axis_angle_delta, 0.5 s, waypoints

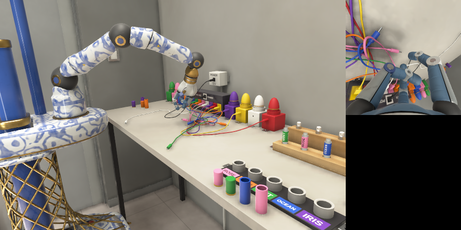R 546 -195 74, -7 42 -91, -13 90 42, 31, tips 0 28 103, 18 10 146, -18 10 147. Base. Camera -72 -1207 360, 47 84 -26, 86 -50 -7

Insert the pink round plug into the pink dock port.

position: 1.7 0.3 -3.6; rotation: -0.63 -0.30 0.72 0.3; gripper: 3.1; thumb: 0.0 0.0 0.0; index: 0.0 0.0 0.0; middle: 0.0 -0.1 0.0
base: 0.0 0.0 0.0
